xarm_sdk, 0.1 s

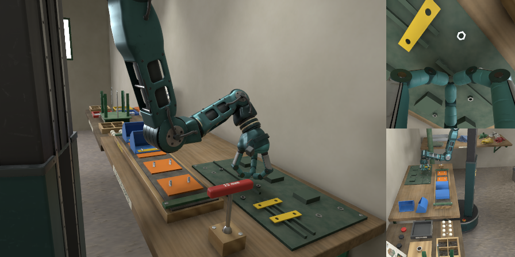R 438 97 903, 6 -1 -100, -50 87 -4, 10, tips 0 -13 136, 12 7 136, -12 7 136. Base. Camera 107 -558 1242, 20 95 -26, 98 -19 4
arm.set_servo_cartesian([437.9, 96.6, 902.8, -177.6, 2.6, -150.1])
arm.set_gripper_position(57)
arm.move_thumb(0.0, -12.7, 135.9)
arm.move_index(11.6, 6.7, 136.0)
arm.move_middle(-12.0, 6.9, 135.9)
base.move(0.0, 0.0, 0.0)

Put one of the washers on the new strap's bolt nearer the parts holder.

arm.set_servo_cartesian([401.9, 136.6, 924.9, -173.2, 6.2, -135.3])
arm.set_gripper_position(36)
arm.move_thumb(0.0, -12.0, 136.0)
arm.move_index(9.6, 5.7, 134.5)
arm.move_middle(-10.0, 5.9, 134.5)
